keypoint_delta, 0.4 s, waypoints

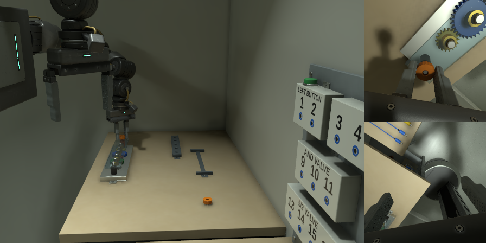R -198 161 670, 0 100 0, -64 0 -77, 110. L -254 449 1383, 0 100 0, -82 0 -57, 28. Base. Camera 517, 0 27 96, 100 0 0

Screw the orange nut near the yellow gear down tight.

R500500500 L500500500520500524481500477
